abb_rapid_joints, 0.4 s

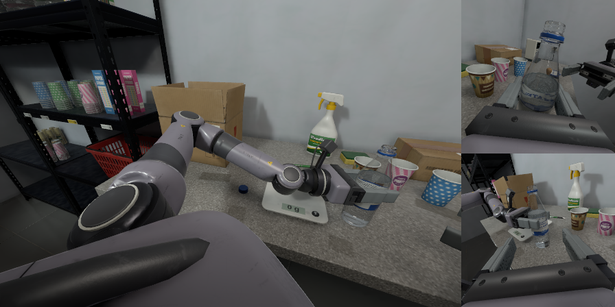R joints 91 16 -100 64 2 46 -94, 534 88 126, -7 99 -13, 100 7 0, 94. L joints 104 69 -120 122 -33 -28 -56, 537 214 115, 88 -48 -4, -48 -88 2, 62. Torso joints 319. Camera 98 83 361, 38 80 -47, 90 -43 0
T_ROB_R: MoveAbsJ [91.4,16.1,-99.9,64.0,2.4,46.3,-93.9], vmax, fine, tool0;
T_ROB_R: g_MoveTo 94.0;
T_ROB_L: MoveAbsJ [104.1,68.6,-119.9,122.4,-33.3,-28.2,-56.3], vmax, fine, tool0;
T_ROB_L: g_MoveTo 62.4;
Set_torso [318.7];

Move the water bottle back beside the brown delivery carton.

T_ROB_R: MoveAbsJ [91.3,16.1,-99.9,63.9,2.4,46.4,-93.9], vmax, fine, tool0;
T_ROB_L: MoveAbsJ [115.8,71.2,-124.3,124.1,-13.9,-34.0,-69.8], vmax, fine, tool0;
T_ROB_L: g_MoveTo 59.3;
